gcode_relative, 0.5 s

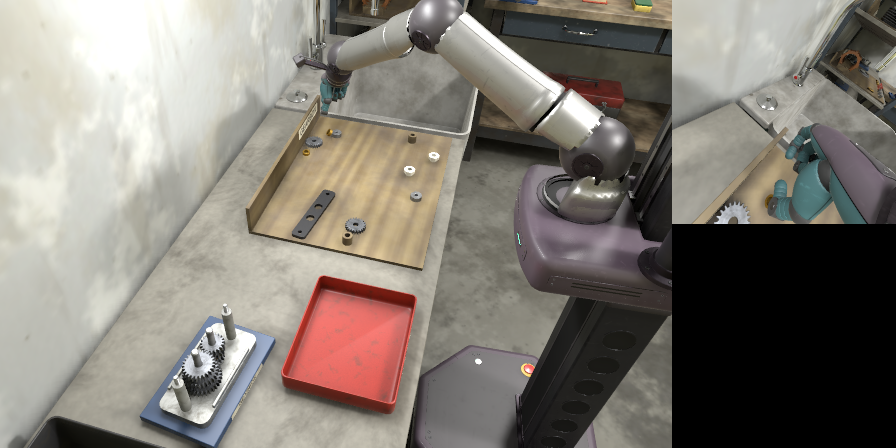R 632 -446 941, 16 4 -99, 19 -98 -1, 18, tips 17 24 106, 17 70 107, 6 43 74, -10 40 66, -22 39 60. Base. Camera 357 810 1697, 13 -72 -68, -98 -20 1

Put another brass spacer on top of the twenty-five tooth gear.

G91 G1 X-18.3 Y16.3 Z-33.1 A-0.6 B-0.2 C-5.7 S18.0
